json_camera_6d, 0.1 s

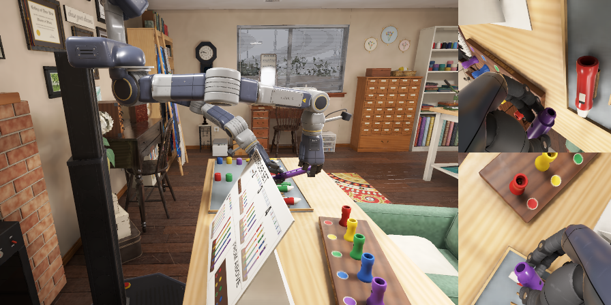R 281 54 949, 4 57 82, -1 82 -57, 17, tips 15 28 124, 24 59 126, 6 61 125, -10 40 60, -21 39 54. L 183 84 998, 87 41 27, 13 -72 68, 23, tips 15 -27 124, 24 -65 126, 6 -65 125, -10 -43 56, -22 -41 51. Base. Camera 496, -1 -96 -29
{"right": {"position": [0.281, 0.054, 0.949], "rotation": [0.999, -0.008, -0.037, -0.015, 0.823, -0.568], "gripper": 0.017, "thumb": [0.015, 0.028, 0.124], "index": [0.024, 0.059, 0.126], "middle": [0.006, 0.061, 0.125], "ring": [-0.010, 0.040, 0.060], "little": [-0.021, 0.039, 0.054]}, "left": {"position": [0.183, 0.084, 0.998], "rotation": [-0.472, 0.558, 0.682, 0.130, -0.721, 0.680], "gripper": 0.023, "thumb": [0.015, -0.027, 0.124], "index": [0.024, -0.065, 0.126], "middle": [0.006, -0.065, 0.125], "ring": [-0.010, -0.043, 0.056], "little": [-0.022, -0.041, 0.051]}, "base": [0.000, 0.000, 0.000]}

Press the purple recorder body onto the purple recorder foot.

{"right": {"position": [0.282, 0.054, 0.949], "rotation": [0.999, -0.008, -0.038, -0.015, 0.823, -0.568], "gripper": 0.002, "thumb": [0.018, 0.054, 0.115], "index": [0.021, 0.044, 0.121], "middle": [0.005, 0.049, 0.120], "ring": [-0.010, 0.041, 0.057], "little": [-0.021, 0.040, 0.052]}, "left": {"position": [0.180, 0.085, 1.000], "rotation": [-0.473, 0.558, 0.682, 0.130, -0.722, 0.680], "gripper": 0.041, "thumb": [0.015, -0.016, 0.124], "index": [0.024, -0.077, 0.126], "middle": [0.006, -0.076, 0.125], "ring": [-0.010, -0.041, 0.060], "little": [-0.022, -0.040, 0.053]}, "base": [0.000, 0.000, 0.000]}
